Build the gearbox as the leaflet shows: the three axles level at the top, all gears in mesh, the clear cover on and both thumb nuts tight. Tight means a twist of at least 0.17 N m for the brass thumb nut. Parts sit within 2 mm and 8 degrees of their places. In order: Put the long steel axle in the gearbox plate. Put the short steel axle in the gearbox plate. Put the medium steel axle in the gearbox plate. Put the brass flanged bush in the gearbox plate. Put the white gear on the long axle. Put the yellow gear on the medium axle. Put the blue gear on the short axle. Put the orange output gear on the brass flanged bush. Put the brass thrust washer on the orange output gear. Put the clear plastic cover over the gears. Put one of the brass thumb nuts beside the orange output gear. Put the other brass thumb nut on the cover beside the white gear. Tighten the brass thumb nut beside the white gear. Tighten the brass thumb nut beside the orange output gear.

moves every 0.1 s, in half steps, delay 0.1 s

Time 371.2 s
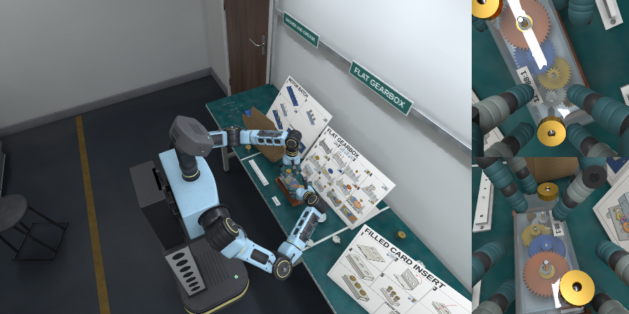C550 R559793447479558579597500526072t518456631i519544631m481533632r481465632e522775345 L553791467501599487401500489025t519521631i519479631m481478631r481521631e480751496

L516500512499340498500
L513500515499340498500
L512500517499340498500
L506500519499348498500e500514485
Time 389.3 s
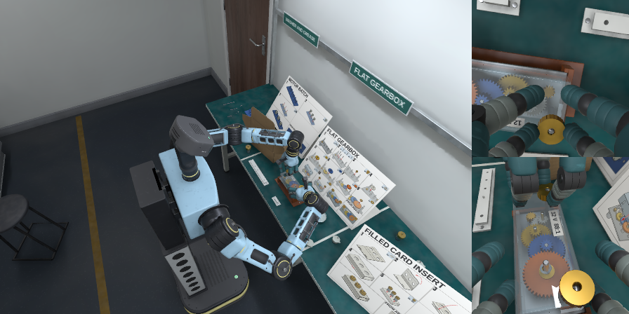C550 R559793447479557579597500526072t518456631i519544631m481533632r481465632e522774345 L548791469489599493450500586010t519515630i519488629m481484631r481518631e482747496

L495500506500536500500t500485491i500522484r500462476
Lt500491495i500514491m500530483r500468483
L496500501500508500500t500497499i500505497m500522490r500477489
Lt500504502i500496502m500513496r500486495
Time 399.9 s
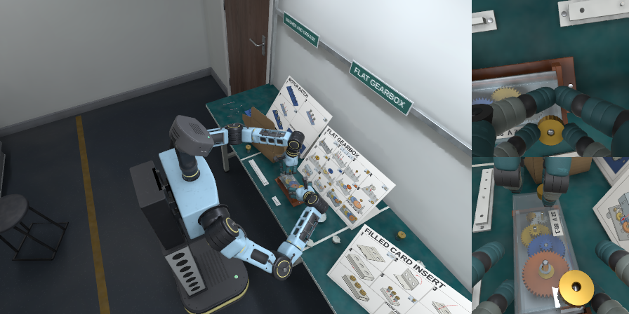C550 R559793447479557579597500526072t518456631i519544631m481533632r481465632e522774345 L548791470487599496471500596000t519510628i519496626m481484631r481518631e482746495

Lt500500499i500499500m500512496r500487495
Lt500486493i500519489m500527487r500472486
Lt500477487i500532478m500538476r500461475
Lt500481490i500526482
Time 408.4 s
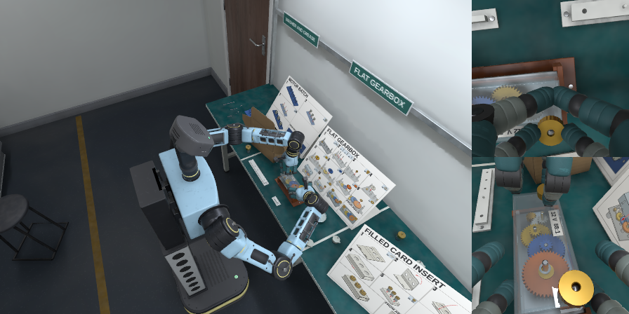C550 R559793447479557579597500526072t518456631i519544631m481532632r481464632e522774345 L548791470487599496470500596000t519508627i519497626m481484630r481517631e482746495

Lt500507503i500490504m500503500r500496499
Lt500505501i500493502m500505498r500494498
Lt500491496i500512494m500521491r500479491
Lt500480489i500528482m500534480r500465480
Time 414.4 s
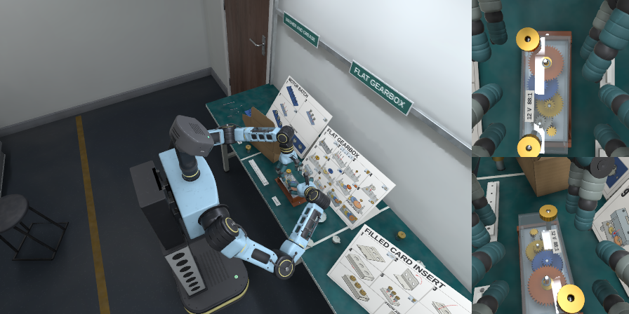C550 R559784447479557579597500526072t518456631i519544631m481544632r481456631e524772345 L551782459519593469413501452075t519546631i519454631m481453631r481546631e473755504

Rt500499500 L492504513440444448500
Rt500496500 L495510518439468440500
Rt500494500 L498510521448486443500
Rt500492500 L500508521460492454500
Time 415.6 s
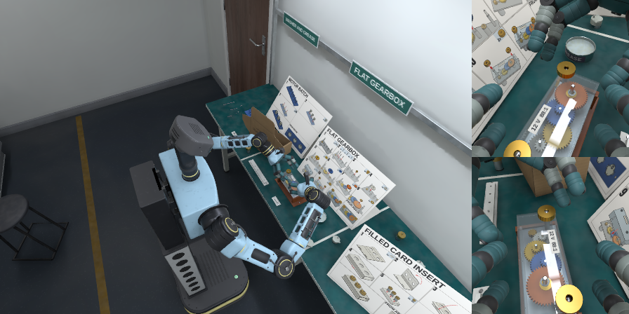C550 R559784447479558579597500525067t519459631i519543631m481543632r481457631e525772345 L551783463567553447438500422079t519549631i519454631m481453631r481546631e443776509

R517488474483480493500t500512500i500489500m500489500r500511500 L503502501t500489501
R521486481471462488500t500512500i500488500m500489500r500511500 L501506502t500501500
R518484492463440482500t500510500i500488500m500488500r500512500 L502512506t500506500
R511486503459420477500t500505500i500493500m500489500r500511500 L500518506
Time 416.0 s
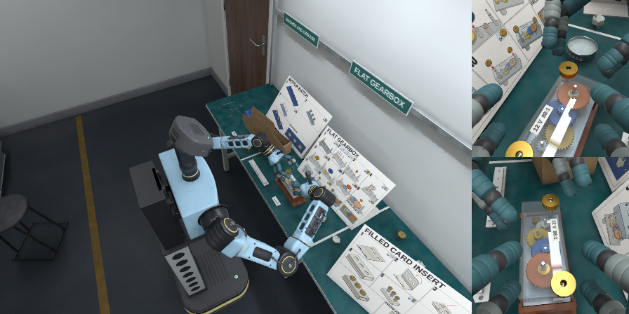C550 R562783444472565570593499537043t519472631i519531631m481532632r481468632e528768347 L551784463567553448438500421070t519541631i519454631m481453631r481546631e443776509

R506486506462406472500t500504500i500494500m500494500r500506500 L499526504
R500488506467398468500t500503499i500496499m500496499r500503499 L497534503
R497490503471394467500t500507498i500490497m500492497r500508497 L496540501
R492494500477392465500t500501500i500498500m500498500r500502500 L496538501
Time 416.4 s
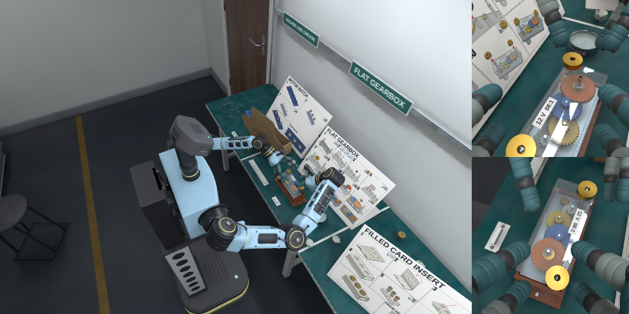C550 R563783444456581538564498577030t519478631i519523631m481524631r481476631e536755365 L552788464567553448438500421075t519545631i519454631m481453631r481546631e442777508

R491496497482392464500 L498532501
R488500495488392462500t500497501i500503501r500498501
R487502493494392460500e497460539
R488504495501390462500m500501500e501468516
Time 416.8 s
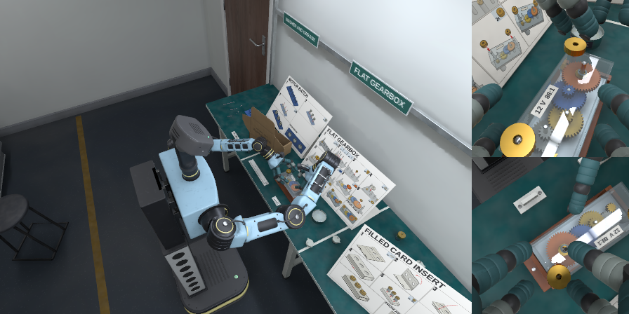C550 R562783443461592506511499599028t519478631i519522631m481522631r481478631e536743380 L552793464567553448438500421075t519545631i519454631m481453631r481546631e441778507

R490506495504392465500e504478499
R492508496507396470500e505490490
R493508498509404474500e505498484
R495508497509422482500e505502484
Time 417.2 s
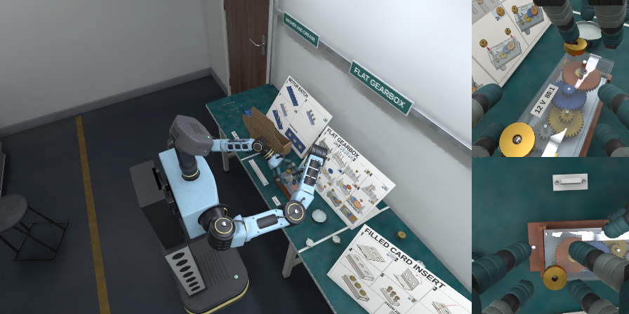C550 R561784443480598491455499589029t519478631i519522631m481523631r481478631e537740380 L552793464567553448438500421075t519545631i519454631m481453631r481546631e441778507

R495506497508444487500
R497504497505466494500
hold
hold
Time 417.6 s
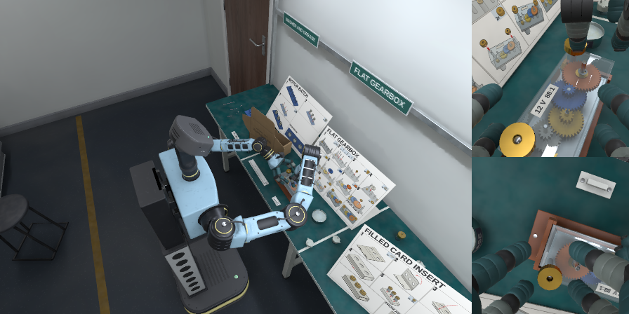C550 R561785442490599490430500572029t519478631i519522631m481523631r481478631e538740377 L552793464567553448438500421075t519545631i519454631m481453631r481546631e441778507

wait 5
L499498496
R499498496
hold
hold
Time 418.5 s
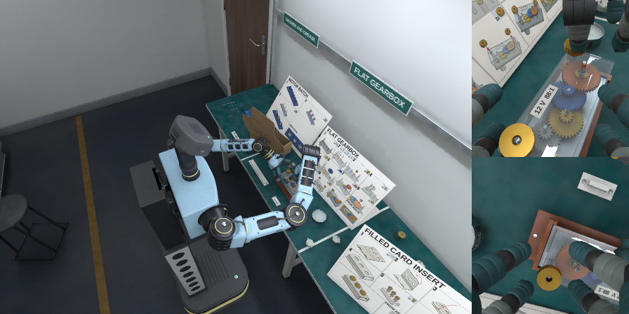C550 R561785442490599490429500571029t519478631i519522631m481523631r481478631e538740377 L552793464567553448438500421075t519545631i519454631m481453631r481546631e441778507

hold
R497508499t500501500i500499500m500498500r500501500
R497516499t500503499i500495499m500495499r500505499
R497520499t500501500i500499500m500499500r500501500
R497520499
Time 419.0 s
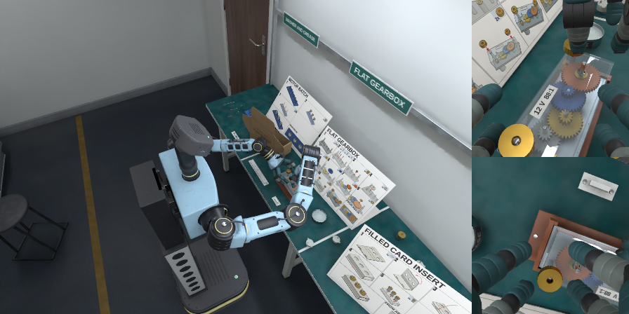C550 R561786442490599490429500571025t519479631i519520631m481520631r481480631e537741377 L552793464567553448438500421075t519545631i519454631m481453631r481546631e441778507

R499518496m500501500
R499516496
R499512496
hold
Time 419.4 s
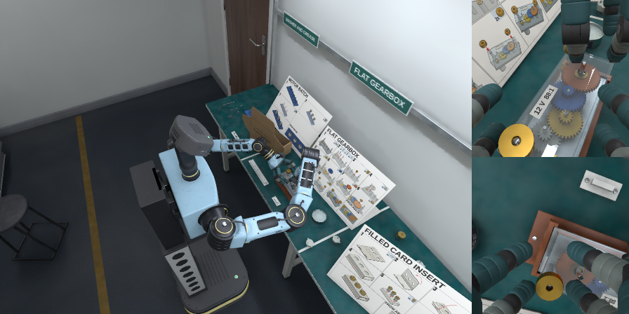C550 R561789442490599490429500571026t519479631i519521631m481521631r481479631e537742377 L552793464567553448438500421075t519545631i519454631m481453631r481546631e441778507

hold
hold
hold
Lm500516500r500485500
hold
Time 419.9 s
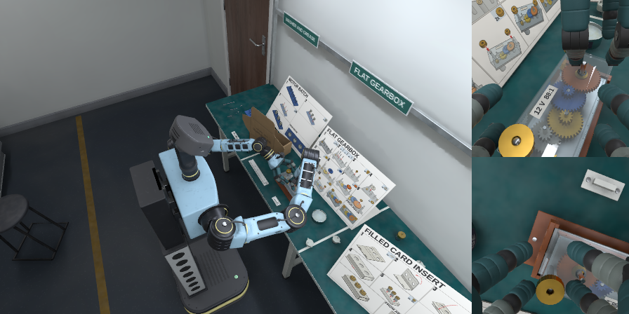C550 R561790442490599490429500571026t519479631i519521631m481521631r481479631e537742377 L552793464567553448438500421075t519545631i519454631m481453631r481546631e441778507

Lm500516500r500486501
R497498499 Lm500516499r500486500
Lr500485499
L497500497
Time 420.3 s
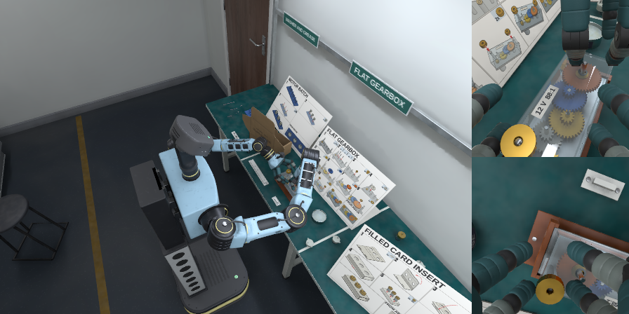C550 R561790442490599490429500571026t519479631i519521631m481521631r481479631e537743377 L552793464567553447438500422075t519545631i519454631m481460632r481540632e441778507

hold
hold
Lr500486499
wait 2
R497498499502506499500t500505500i500495500m500495500r500505500
R496498499502518499500
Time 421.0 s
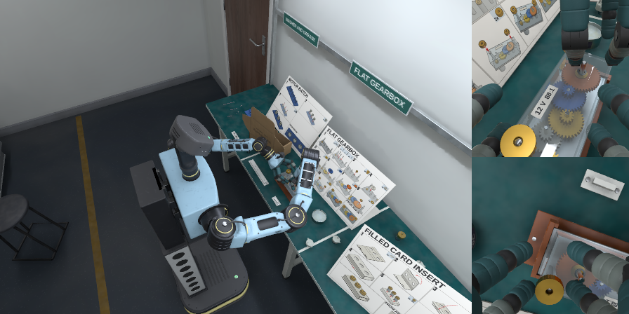C550 R561790442490599490429500571026t519479631i519521631m481521631r481479631e537742377 L552793464566553447438500422075t519545631i519454631m481460632r481539632e441778507

R493498504502556499500t500505500m500495500r500505500
R490500509500594500500m500498500r500502500
R490500514500624500500t500502499i500496499m500495498r500507498
R493500517500640500500t500505498i500491497m500489496r500512496e498514494
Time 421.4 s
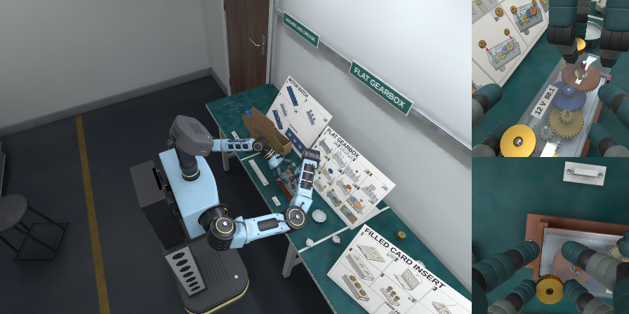C550 R560790443488599494454500589016t519484631i519516631m481518631r481480632e537744376 L552793464566553447438500422075t519545631i519454631m481460632r481539632e441778507

R497500518500646500500t500508497i500487495m500485494r500517494
R502500518500648500500
R505498517502648499500i500494497
R509498514502648499500t500501499r500515494
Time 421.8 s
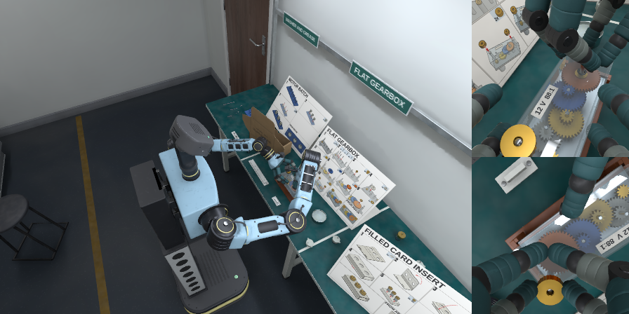C550 R560790447487599504530500596000t519491628i519505627m481517631r481482631e537746375 L552793464566553447438500422075t519545631i519454631m481460632r481539632e441778507

R512498513502648499500
R513498508503648501500t500495502i500507503m500495499r500506498
R516500505502650499500t500494502i500508503m500496498r500504498e496518493
R517500501502642499500t500498501i500503501m500490497r500510497e496514495
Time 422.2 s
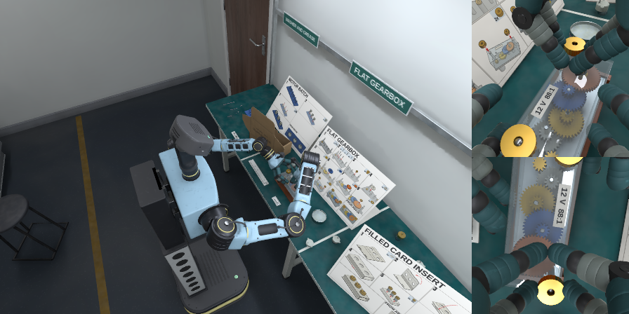C550 R562790450494599512589500546002t519489629i519507628m481518631r481482631e536750374 L552793464566553447438500422075t519545631i519454631m481460632r481539632e441778507

R512500498502604499500t500504498i500494497m500484494r500515494
R508498498502562499500
R501498497
Ri500498499
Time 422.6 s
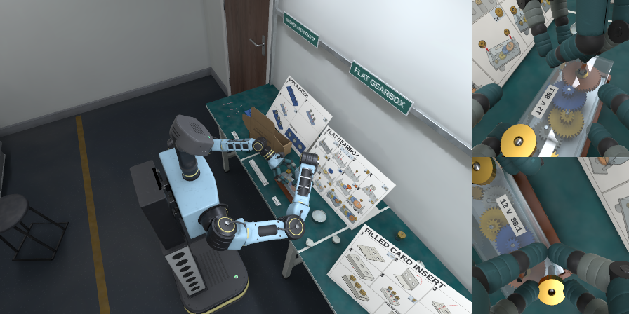C550 R564790450501599514600500492000t519491628i519505626m481518631r481483631e536752372 L552793464566553447438500422075t519545631i519454631m481460632r481539632e441778507

hold
hold
R497498497500494500500i500499500
R495498497500482500500t500498501i500503501m500489496r500510496
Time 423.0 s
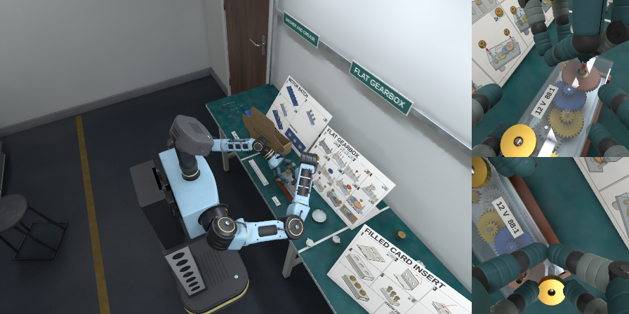C550 R564790450502599514600500491000t519491628i519505626m481518631r481483631e536752372 L552793464566553447438500422075t519545631i519454631m481460632r481539632e441778507

R491498497500446500500t500492503i500510504m500497499r500502499
R484498495500406500500t500489503i500515504m500502500r500497500
R481498491500376500500t500490502m500503500r500496500
R480500490500360500500i500509502m500503500r500496500
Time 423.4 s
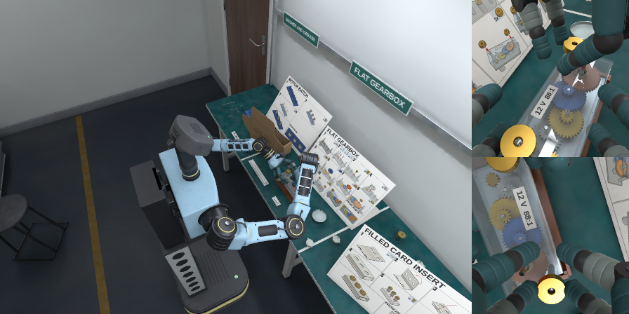C550 R563790450497599514598499522016t519482631i519515630m481520631r481482631e536751372 L552793464566553447438500422075t519545631i519454631m481460632r481539632e441778507

R481500487498354501500
R484498484498352501500r500499500
R488498481500352500500
R489498478500352500500m500499500e505474515
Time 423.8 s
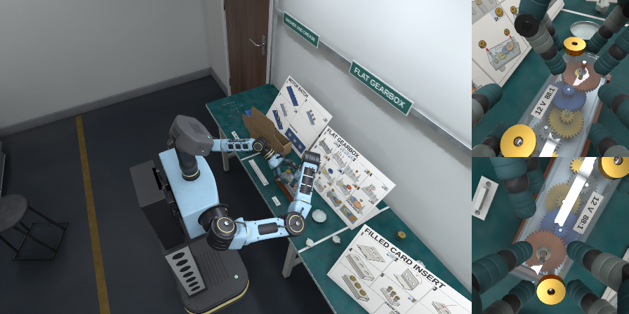C550 R560790448489599507554500584026t519479631i519521631m481522631r481479631e536749374 L552793464566553447438500422075t519545631i519454631m481460632r481539632e441778507

R493498477500352500500e506470513
R497498478498352501500e503472516
R504498478498352501500
R506498479498358501500
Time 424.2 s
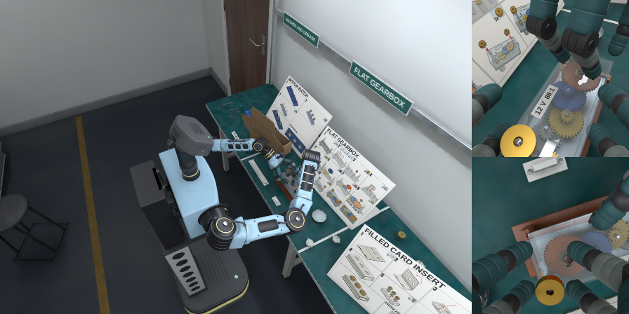C550 R559790444487599497478500598026t519479631i519521631m481521631r481479631e537745375 L552793464566553447438500422075t519545631i519454631m481460632r481539632e441778507

R505498484500396500500
R503498491500438500500
hold
hold
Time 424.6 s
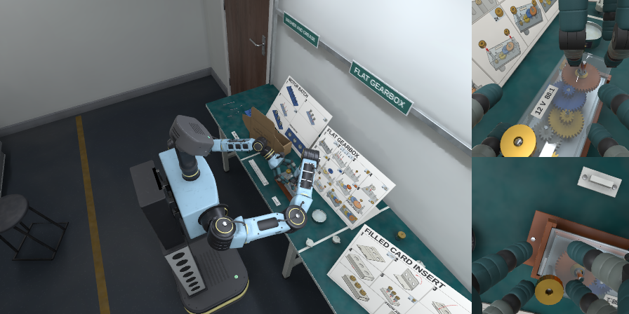C550 R561790442490599491431500572026t519479631i519521631m481521631r481479631e537743376 L552793464566553447438500422075t519545631i519454631m481460632r481539632e441778507

hold
hold
R497498497500506500500t500505500i500495500m500495500r500504500
R496498499500518500500
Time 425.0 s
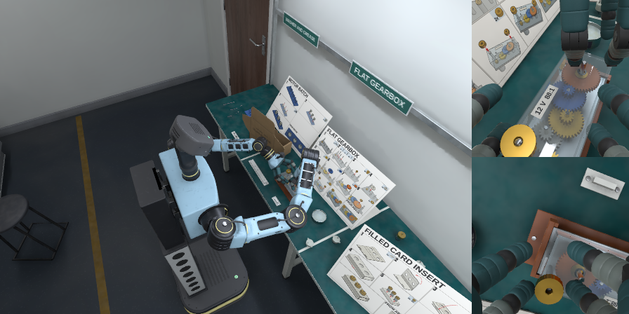C550 R561790442490599490429500571026t519479631i519521631m481521631r481479631e537743377 L552793464566553447438500422075t519545631i519454631m481460632r481539632e441778507

R492498502500556500500t500505500i500495500m500495500r500504500
R490498509500594500500m500499500r500501500
R492500513500626500500t500502499i500495498m500494498r500506498
R495500516502640499500t500505498i500491496m500489496r500511496e500514492
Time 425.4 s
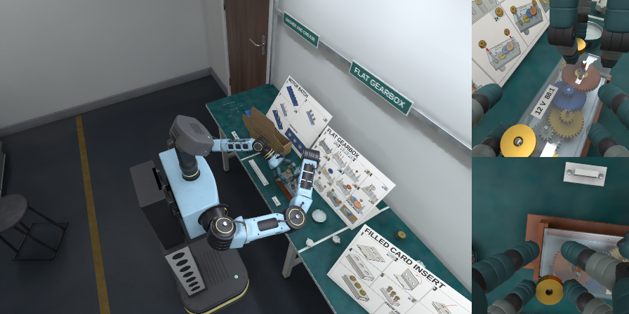C550 R560790444487599495462500593015t519484631i519515631m481518632r481481631e537744376 L552793464566553447438500422075t519545631i519454631m481460632r481539632e441778507

R497500518502646499500t500507497i500487495m500484494r500515495
R501498516502648499500i500490496r500514495
R503498516503648501500
R509498514503648501500i500498499
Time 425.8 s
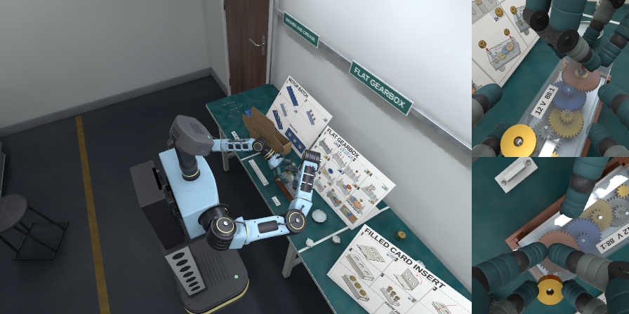C550 R560790447487599504530500596000t519490628i519505627m481517631r481483630e537746375 L552793464566553447438500422075t519545631i519454631m481460632r481539632e441778507

R512498513503648501500
R516500510500650500500
R516500505500650500500e496516495
R516500503500642500500e497510497
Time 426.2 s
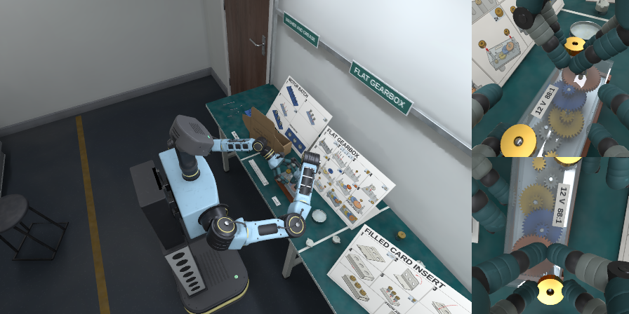C550 R562790449494599512589500546000t519490628i519505627m481517631r481483630e536750373 L552793464566553447438500422075t519545631i519454631m481460632r481540632e441778507

R512498498502604499500e497510499
R506498498502562499500e497506499
hold
hold
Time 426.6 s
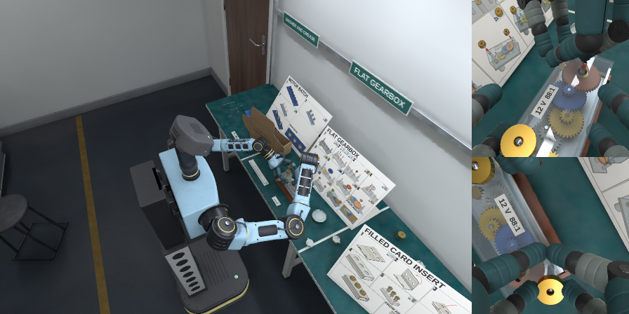C550 R564790450501599514600500493000t519490628i519505627m481517631r481483630e536751372 L552793464566553447438500422075t519545631i519454631m481460632r481540632e441778507

hold
hold
R495500497500494500500m500486494
R493500498500480500500t500498501i500503501m500490496r500509497
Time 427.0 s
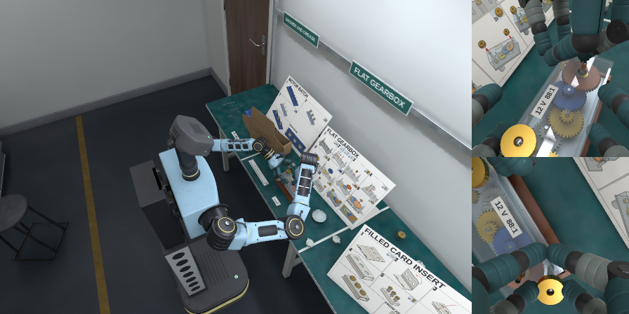C550 R564790450502599514600500491000t519490628i519505627m481517631r481483630e536752372 L552793464566553447438500422075t519545631i519454631m481460632r481540632e441778507

R489498497500444500500t500493502i500511503m500498498r500502499
R484498495500404500500t500489503i500515504m500503500r500496501
R481498491500374500500i500514504m500503500
R480498490500360500500m500503500r500496501
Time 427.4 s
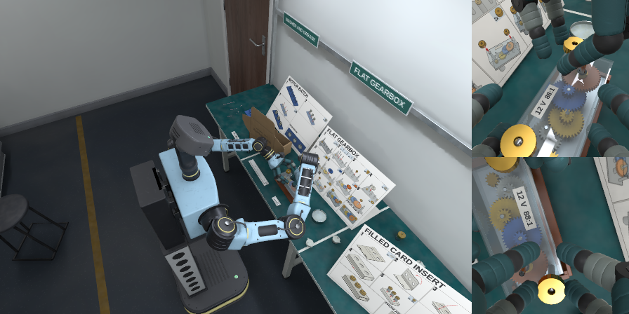C550 R563790450497599514598500522016t519482631i519515630m481520631r481481631e536751372 L552793464566553447438500422075t519545631i519454631m481460632r481539632e441778507

R481500487500354500500i500504501
R484498484500352500500r500499500
R488498481500352500500m500499500
R489498478500352500500m500499500e505472517
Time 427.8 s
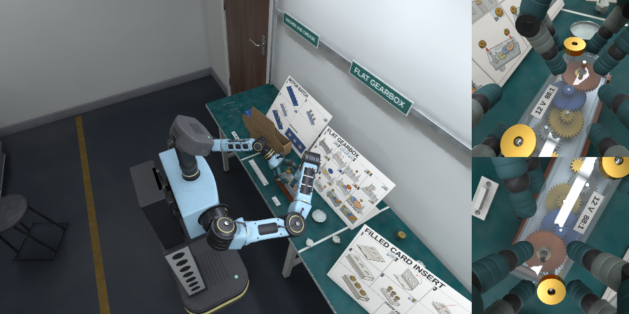C550 R560790448489599508554500584025t519479631i519521631m481522631r481479631e536749373 L552793464566553447438500422075t519545631i519454631m481460632r481539632e441778507

R495498477498352501500
R497498478498352501500
R504498478498352501500
R504498480500360500500
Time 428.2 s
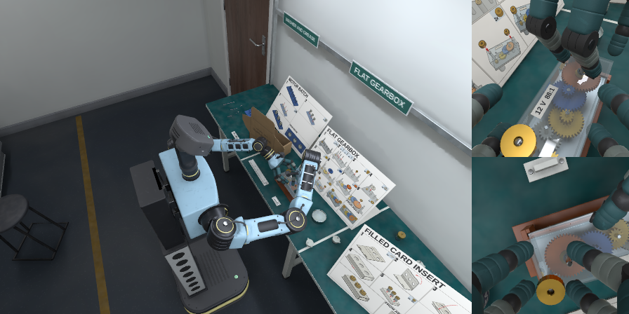C550 R560790444487599497478500597025t519479631i519521631m481521631r481479631e537745375 L552793464566553447438500422075t519545631i519454631m481460632r481539632e441778507

R505498484500396500500
R503498491500438500500
hold
hold
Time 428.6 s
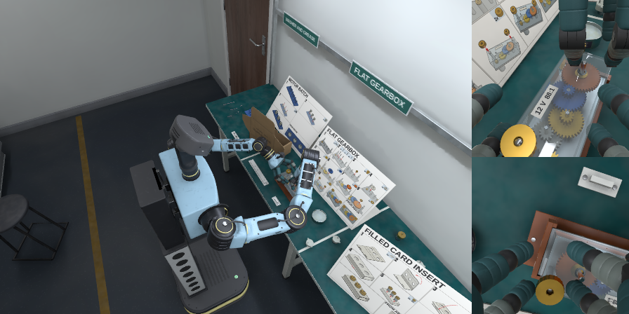C550 R561790442490599491431500572025t519479631i519521631m481521631r481479631e537743376 L552793464566553447438500422075t519545631i519454631m481460632r481539632e441778507

hold
hold
R497498497500506500500t500505500i500495500m500496500r500505500
R496498499500518500500
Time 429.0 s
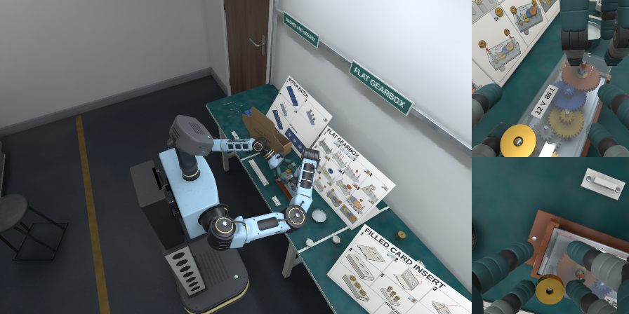C550 R561790442490599490429500571025t519479631i519521631m481521631r481479631e537743377 L552793464566553447438500422075t519545631i519454631m481460632r481539632e441778507

R493498504500556500500t500505500i500495500m500496500r500505500
R490500509500594500500t500504500i500496500m500496500r500501500
R490500514500626500500t500502499i500496499m500496499r500505498e498514494
R491500518500640500500t500505498i500492497m500491497r500510496e498516492
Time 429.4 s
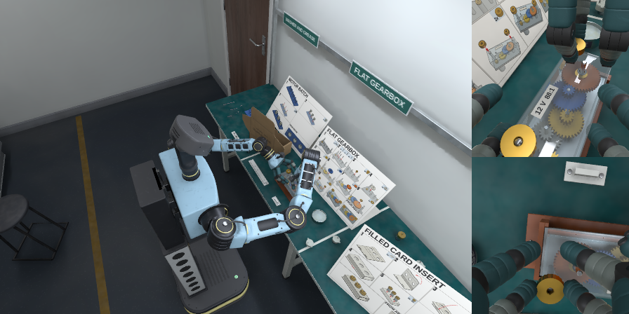C550 R560790443488599494454500589013t519486631i519515631m481518631r481481632e537744377 L552793464566553447438500422075t519545631i519454631m481460632r481539632e441778507

R495500518502646499500t500507497i500488495m500487495r500516494e499518490
R500498519502648499500t500507497i500489495m500486494r500516494e498518488
R503498518502648499500
R509498514503648501500t500502499i500497498
